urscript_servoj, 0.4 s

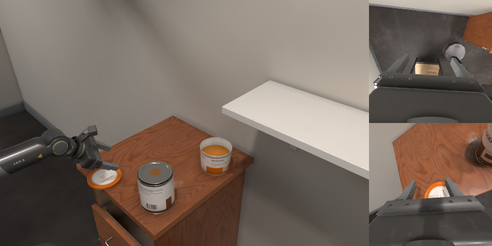R joints -29 5 119 6 -42 21, 370 -292 70, 75 -6 -66, -31 -91 -27, 75. L joints -52 146 23 -17 104 138, 470 643 609, 0 0 -100, 0 -100 0, 110. Torso joints 935. Camera -31 -1058 723, 59 61 -53, 71 -70 -1
servoj([-0.5061, 0.0893, 2.0835, 0.1098, -0.7357, 0.3728]) # right
rq_move(80) # right
servoj([-0.9081, 2.5558, 0.3972, -0.2883, 1.8153, 2.4148]) # left
rq_move(0) # left
set_torso([0.935])

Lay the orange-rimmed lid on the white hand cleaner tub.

servoj([-0.6821, -0.0065, 2.0195, 0.0666, -0.3061, 0.7147]) # right
rq_move(173) # right
servoj([-0.9102, 2.5575, 0.3959, -0.2865, 1.8156, 2.4156]) # left
